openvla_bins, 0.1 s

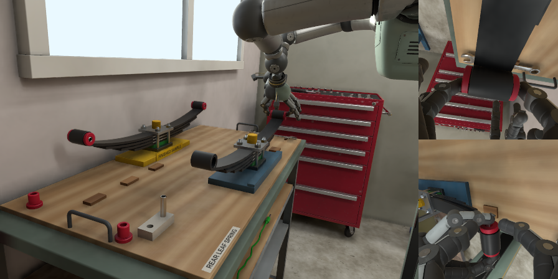R 237 -154 1250, -27 92 -30, 32 38 87, 23, tips 0 -21 145, 23 101 131, 0 20 146, -23 102 129. L 276 -107 1210, 20 67 71, -94 -6 33, 60, tips 0 43 146, 23 -76 146, 0 -35 147, -23 -76 146. Base. Camera 343, 5 -96 -26

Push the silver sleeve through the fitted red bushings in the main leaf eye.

128 128 128 128 128 128 48 128 128 128 128 128 128 128 128 128 128 128 128 128 128 128 128 128 128 82 128 130 129 128 128 128 128 128 128 128 128 128 128 128 128
